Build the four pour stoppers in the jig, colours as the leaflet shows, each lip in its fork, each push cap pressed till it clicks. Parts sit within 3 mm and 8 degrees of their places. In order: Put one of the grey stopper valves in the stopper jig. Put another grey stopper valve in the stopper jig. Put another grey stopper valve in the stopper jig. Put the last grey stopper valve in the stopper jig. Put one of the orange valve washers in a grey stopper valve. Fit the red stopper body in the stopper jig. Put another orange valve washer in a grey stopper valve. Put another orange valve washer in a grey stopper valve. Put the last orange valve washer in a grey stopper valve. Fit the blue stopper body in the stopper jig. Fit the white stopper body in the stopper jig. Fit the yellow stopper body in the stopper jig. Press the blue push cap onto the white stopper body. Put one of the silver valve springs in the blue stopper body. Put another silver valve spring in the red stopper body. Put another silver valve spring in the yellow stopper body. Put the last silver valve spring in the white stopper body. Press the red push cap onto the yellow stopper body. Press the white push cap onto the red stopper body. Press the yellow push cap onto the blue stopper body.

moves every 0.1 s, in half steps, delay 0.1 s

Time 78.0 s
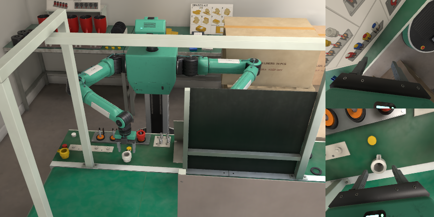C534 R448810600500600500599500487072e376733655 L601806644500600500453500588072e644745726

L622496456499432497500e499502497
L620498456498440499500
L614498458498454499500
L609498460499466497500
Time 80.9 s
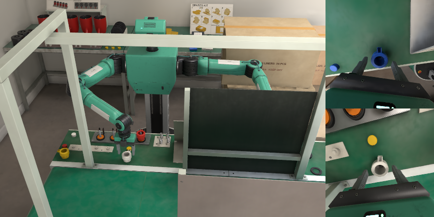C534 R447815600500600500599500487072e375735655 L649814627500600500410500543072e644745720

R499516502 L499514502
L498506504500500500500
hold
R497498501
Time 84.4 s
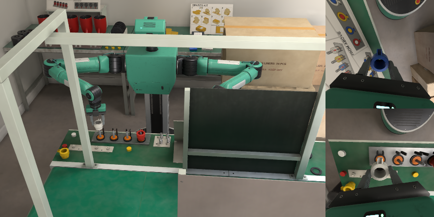C534 R402797647500600500599500510052e330730704 L577797645501600500565499576052e642743711

L408494499500574500500e473476414
L409494498500574500500
L405496500500576500500
L405494500500574500500
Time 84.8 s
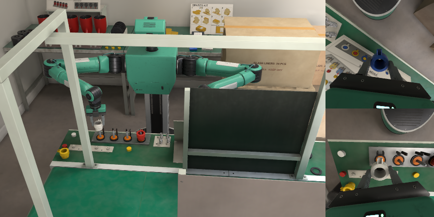C534 R402798647500600500599500510052e330730704 L559797644501600500594499535052e636739692

L403494499500562500500
L402494498502550501500e435484405
L414494500502534501500e436484419
L432496501499518502500e447490441
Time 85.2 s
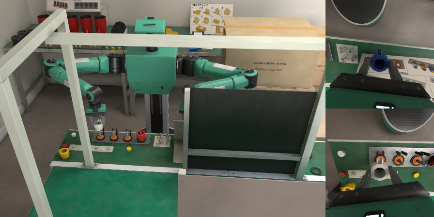C534 R402798647500600500599500510052e329730704 L535796644501600500598499480052e623736671

L456498502
L475496500
L488498501500500500500
hold
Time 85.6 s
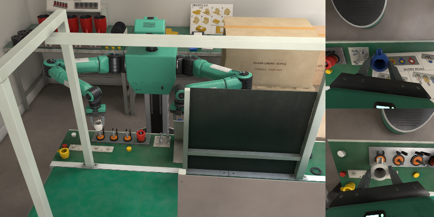C534 R402798647500600500599500510052e329730704 L524795644500600500596500472052e615734662

hold
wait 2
R502498501
L504498502
R504498502
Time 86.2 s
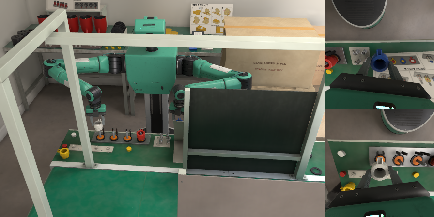C534 R402798647500600500599500510052e330730704 L523795643500600500596500472052e614734661

hold
hold
hold
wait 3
R499508502
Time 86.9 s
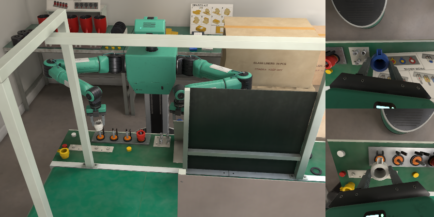C534 R402798647500600500599500510052e330730704 L523795643500600500596500472052e614734661

R499518502
R501522503
R501524503
R502530501
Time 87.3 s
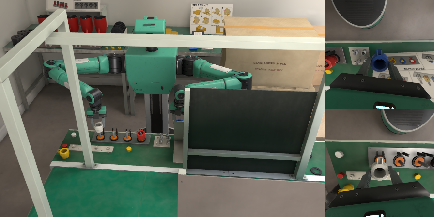C534 R402802647500600500599500510052e330731703 L523795643500600500596500472052e614734661

R502536501
R501536503
R501528503
R499522502
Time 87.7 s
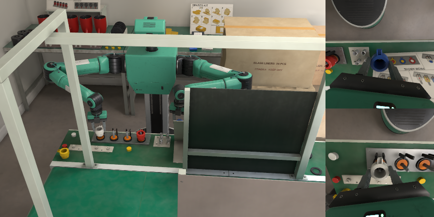C534 R402810647500600500599500510052e330734702 L523795643500600500596500472052e614734661

R502516501
hold
hold
R499498502
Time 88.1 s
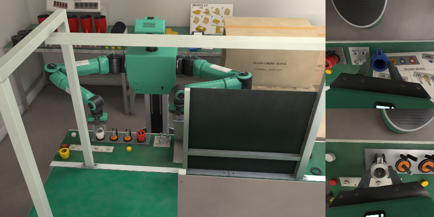C534 R402813647500600500599500510052e330736701 L523795643500600500596500472052e614734661

hold
R499498502500500500514 L499500502
L488500501
L470498500
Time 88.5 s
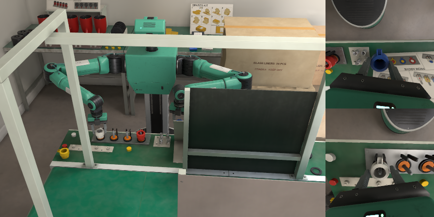C534 R402813647500600500599500510066e330736702 L523796643500600500596500472052e614734661

L441496501
R502496501 L414496500
R500486500 L392498500e399486429
R496476498500502500500 L378498500
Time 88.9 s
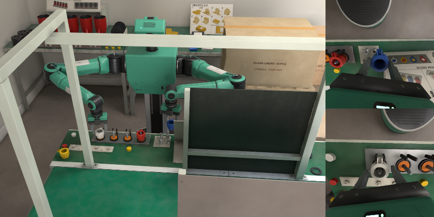C534 R402812647500600500599500510066e330736701 L508795643501600500596499472052e603733652

R478470486500508500500e498484508 L373496501
R459468467500518500506 L373496501
R442476452498540499500 L374496500
R432486444498562499500 L374496500
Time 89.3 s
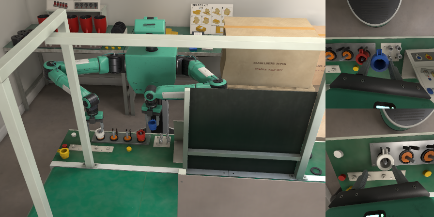C534 R396806642500600500600500499072e329733704 L480795643501600500596499472052e575731638

R429492442500572500500 L380498501e381496481
R428494440500576500500 L390498499
R429494441499576502500e507494486 L410498500
R431494442499574502500 L430500500
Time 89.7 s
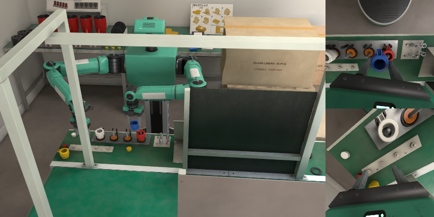C534 R379805628501600500584500446072e329734705 L454795643501600501596499472052e548731633

R431492442497574501500 L453502500
R430494443498570499500 L470504500
R439496448500554500500 L487506500
R448498457499534502500 L498508499
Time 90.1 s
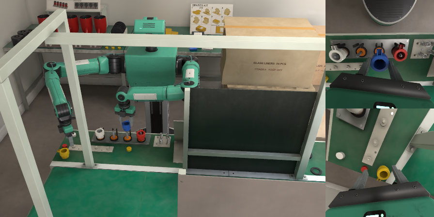C534 R364804615501600500544500410072e330733701 L444796643501600500596500472052e536732633

R464502470499516502500
R480506483 L504502502
R492506494
R500506500
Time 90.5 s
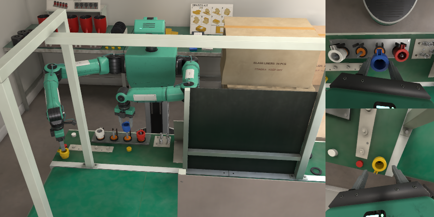C534 R356806609501600501534500406072e332734697 L444797642500600500596500472052e536733633

R501504503
R501502503
hold
hold
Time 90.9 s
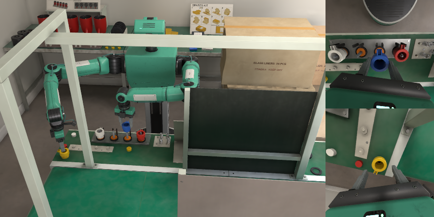C534 R356807609500600500534500406072e332735697 L444797642500600500596500472052e536733633

hold
hold
hold
R504496502
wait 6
R504510502 L502506501499502502500
R503526504500502500500e504502493 L502516501
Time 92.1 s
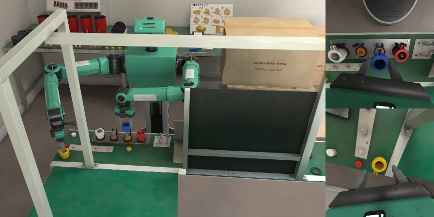C534 R356807609500600500534500406072e332735697 L444797642500600500596500471052e536733633

R503540504e504506493 L502522501500502500500
R503544504e504518488 L502524501
R503536504 L502530501
R502520501499500502460 L501534503
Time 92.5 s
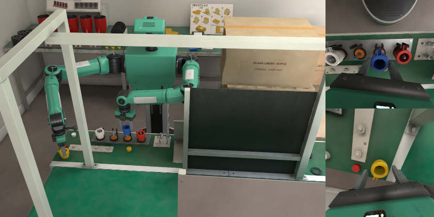C534 R357816609501600501534500406072e333737696 L444803642500600500595500470052e536735633

R502508501499500502460 L501534503
R504500502500500500460 L502528501
R501496503498500499490 L502520501
R501496503498500499490 L502514501
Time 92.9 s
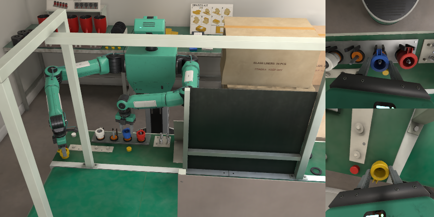C534 R357818609500600500534500406053e333738696 L444810642500600500595500470052e535739632

R502498501500500500490 L501506503
hold
L504498502
hold
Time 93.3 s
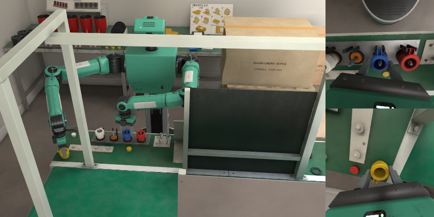C534 R357818609500600500534500406053e333738696 L444812642500600500595500470052e535740632

L502498501
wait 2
R502484501 L502498501500500500514
R503466504
R510440507500502500500
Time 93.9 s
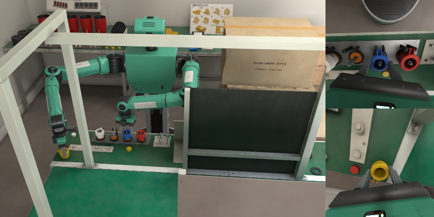C534 R357817609500600500534500406053e333738696 L444812642500600500595500470060e535741632

R522422514500506500500 L503496504
R550426529500522500500 L503484504
R577444543500542500500e499472511 L506472501
R595466552500558500500 L529464501
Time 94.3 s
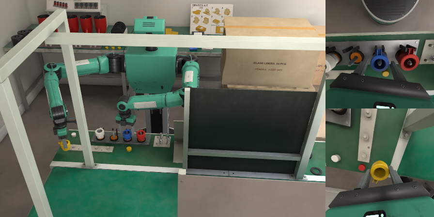C534 R360805611500600500529500404053e331733699 L444811642500600500595500470066e535740632

R603480554500570500500 L556462500
R606486556500576500500 L589470499499496502500
R608490556501576498500 L615486499500492500482
R608490556501576498500e515482476 L627496499500490500500
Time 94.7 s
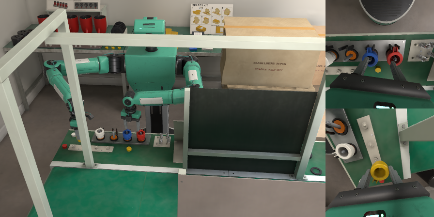C534 R383798624499600499475499403053e332729700 L455804642500600500596500471066e548736632

R605490557499576497500e519480472 L629498500500486500500
R604490556498574499500e526480464 L631500501501482498500
R598490554500566500500e528482458 L630500502501478498500
R587492545501548498500e530482459 L631500501501474498500
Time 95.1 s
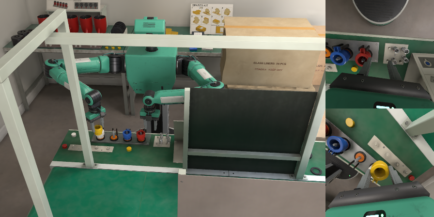C534 R406796636500600499427499432053e335725694 L483803642499600499598500481048e576735637

R569496536501528498500 L629500500500474500500
R549500528501514498500 L627500499500474500500e619500575
R531504518 L629498500501472498500
R513508509 L626498500501472498500
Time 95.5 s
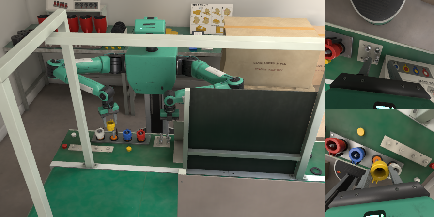C534 R422795644500600500412500452053e341722687 L512803641499600499600501501048e604735652

R504508505 L626500500501472498500
R502504501 L627500499500474500500
R500502500 L627500499500474500500e575510611
L627498499501472498500
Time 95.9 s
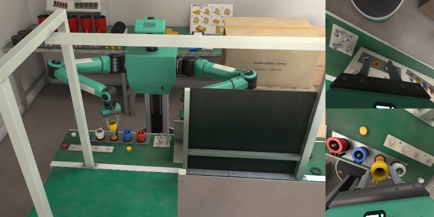C534 R424797645500600500412500453053e342722686 L540803641499600500598501522048e627738676

L625498498501472498500
L625500498501474498500
L625498498498474499500
L625498498498472499500
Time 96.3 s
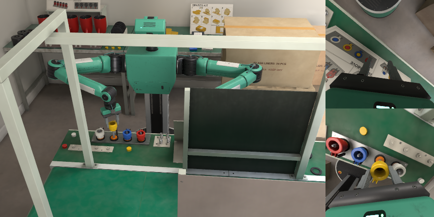C534 R424797645500600500412500453053e342722685 L569803640499600500591501542048e639741701

L624498499501472498500
L625498498501474498500
L628498497498474499500e505514564
L627500494498474499500e503514547
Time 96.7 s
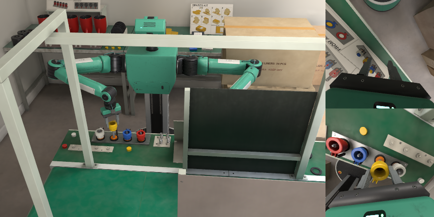C534 R424797645500600500412500453053e342722685 L597803640499600500580501560048e644744721

L625498491501472498500e500508530
L624496488501472498500e499502515
L626498484499474497500e498504504
L625498482499474497500
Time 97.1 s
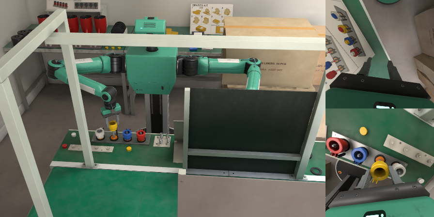C534 R424797645500600500412500453053e342723686 L626803638499600500566501575048e644746730

L623498481498472499500
L624498479498474499500
L624496479501478498500
L624496479501480498500
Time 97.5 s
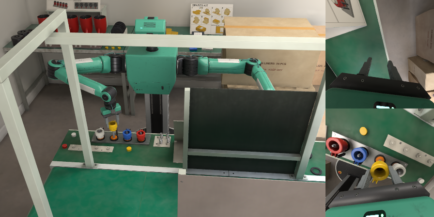C534 R424797645500600500412500453053e342723685 L654804634499600499549501587048e644746727

L624498479499484497500
L618498478499488497500
L608502480499492497500
L585512484499494497500
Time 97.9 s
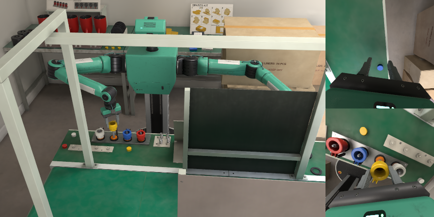C534 R424797645500600500412500453053e342723686 L681804630498600500537501593048e643744715

Re501500498 L563522488e481496429
L536526492
L514522491
L502518496
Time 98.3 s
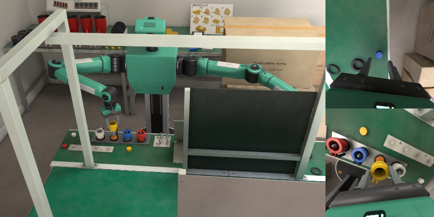C534 R424797645500600500412500453053e342723686 L697809628498600500535501594048e639743701

L498510499499500497500
hold
L497500501
hold
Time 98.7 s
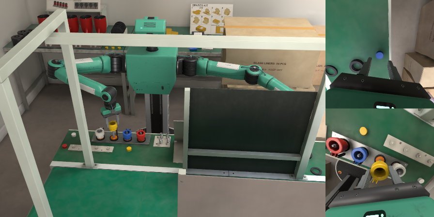C534 R424797645500600500412500453053e342723686 L697812627500600500535500594048e639744700

hold
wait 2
R496500503 L497496501
L495494502
R496500503 L495494502
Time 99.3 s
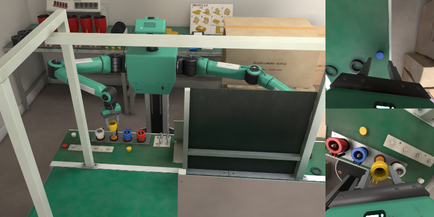C534 R423798645500600500412500453053e342723686 L697812627500600500535500594048e639744700

hold
hold
hold
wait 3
R499508502 L496506503498500495500
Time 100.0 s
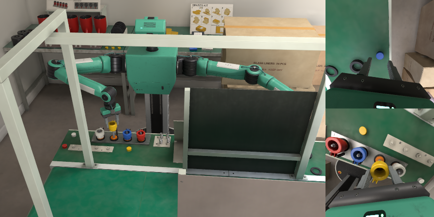C534 R423798645500600500412500453053e342723686 L697812627500600500535500594048e639744700

R499518502500498500500 L496516503497500489500
R500522504 L498526504493500483500
R498524504 L498532504490500477500
R499530502 L498532504491500479500
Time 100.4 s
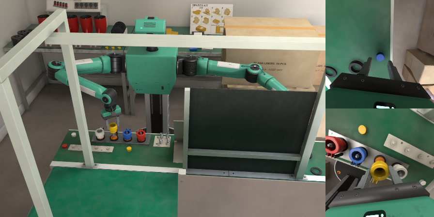C534 R423802646500600500412500452053e342724685 L696817627510599496535500594048e641744705

R499536502 L496528503494500486500
R497536501 L497520501
R497530501 L497512501499500497460
R499522502497500501500 L497504501500500500460
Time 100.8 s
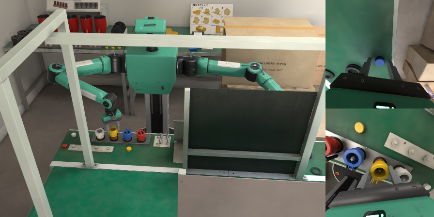C534 R423809646500600501412500452053e342728684 L696823627519598493535500594046e642745711

R499514502 L498500504500500500465
R499506502
R499502502 L499498502
hold
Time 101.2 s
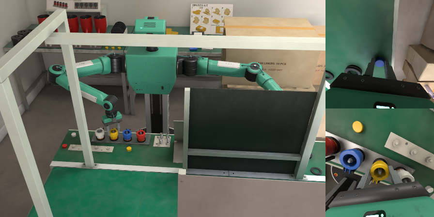C534 R423812645500600499412499452053e343730683 L696824628520598493535500594028e642745711

hold
R497498501500500500513 L499484502
L496468503
L489442503
